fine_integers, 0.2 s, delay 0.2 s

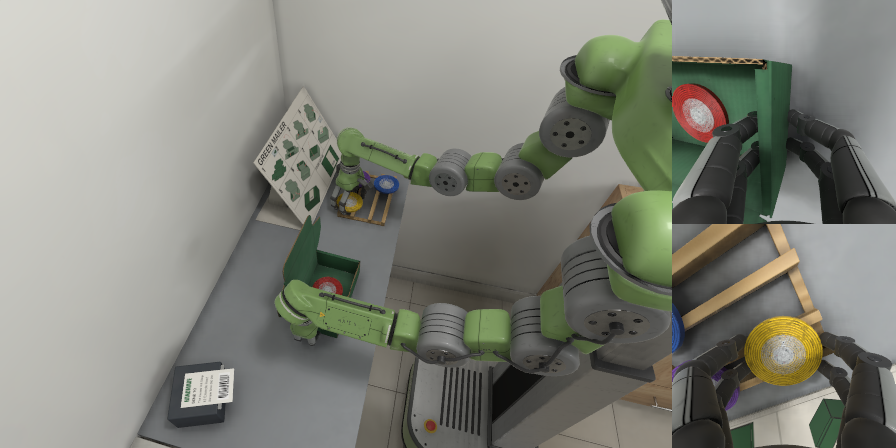R 570 -348 29, 0 0 -100, 44 90 0, 80, tips 18 -49 147, 18 47 147, -18 47 147, -18 -48 147. L 559 122 17, 0 -24 -97, 4 97 -24, 4, tips 18 9 146, 18 -11 146, -18 -11 147, -18 9 146. Base. Camera 366 562 1016, 17 -62 -77, -97 -26 -1
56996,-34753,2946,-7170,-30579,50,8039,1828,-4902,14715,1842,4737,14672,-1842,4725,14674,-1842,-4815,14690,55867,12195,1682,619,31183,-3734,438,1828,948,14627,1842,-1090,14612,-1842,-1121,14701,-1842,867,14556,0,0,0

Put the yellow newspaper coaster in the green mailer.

56960,-34715,2985,-7175,-30588,45,6267,1827,-3959,14726,1842,2475,14473,-1842,2504,14474,-1842,-2547,14498,55845,12171,1497,617,31192,-3763,0,1828,-162,14160,1842,743,13688,-1842,979,13772,-1842,-1089,13512,7,-1,0
